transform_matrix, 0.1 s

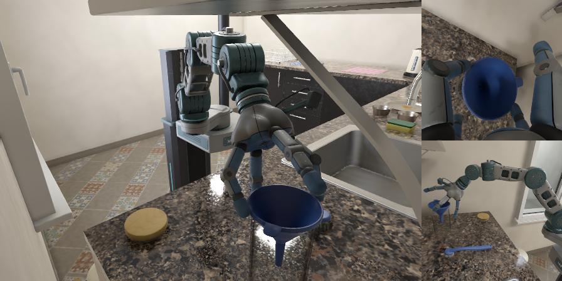R 723 -417 191, 63 -27 -72, -39 -92 1, 108, tips 0 -62 157, 102 0 154, 0 65 158, -102 0 154. Camera 927 -721 450, -71 57 -40, 63 77 -3
matrix: 0.666 -0.393 0.634 0.723 -0.280 -0.920 -0.275 -0.417 0.691 0.006 -0.723 0.191; gripper: 0.108; thumb: 0.000 -0.062 0.157; index: 0.102 0.000 0.154; middle: 0.000 0.065 0.158; ring: -0.102 0.000 0.154

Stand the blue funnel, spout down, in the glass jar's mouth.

matrix: 0.666 -0.393 0.635 0.722 -0.280 -0.920 -0.275 -0.417 0.692 0.005 -0.722 0.192; gripper: 0.116; thumb: 0.000 -0.067 0.157; middle: 0.000 0.070 0.158; ring: -0.103 0.000 0.153
